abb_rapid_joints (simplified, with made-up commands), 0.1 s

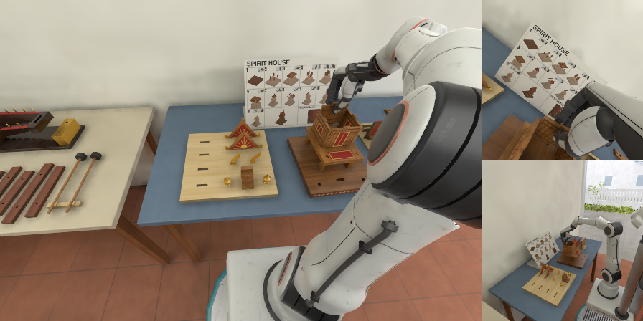R joints 33 4 98 12 59 -65, 588 -233 190, 0 -1 -100, 100 6 0, 3, tips 21 53 176, 34 77 178, 9 78 178, -15 61 79, -31 60 72. Torso joints 354. Base. Head -4 51. Camera 17 150 615, 63 -4 -78, -7 -100 0
MoveAbsJ [33.3,3.9,97.6,11.5,59.1,-64.9], v10, fine, tool0;
g_MoveTo 3.0;
Set_thumb [21.3,53.2,176.3];
Set_index [33.7,77.3,178.3];
Set_middle [8.9,77.7,177.6];
Set_ring [-14.7,61.2,79.5];
Set_little [-31.4,59.8,72.3];
Set_torso [353.8];
Set_base [0.0,0.0,0.0];
Set_head [-4.0,50.9];

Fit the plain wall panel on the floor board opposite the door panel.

MoveAbsJ [33.4,4.1,97.6,11.9,59.1,-65.1], v20, fine, tool0;
g_MoveTo 0.0;
Set_thumb [22.4,66.9,172.1];
Set_index [31.9,71.0,175.5];
Set_middle [8.3,70.7,174.0];
Set_ring [-15.1,61.7,79.1];
Set_little [-30.7,59.7,72.3];
Set_base [0.0,-0.1,0.0];
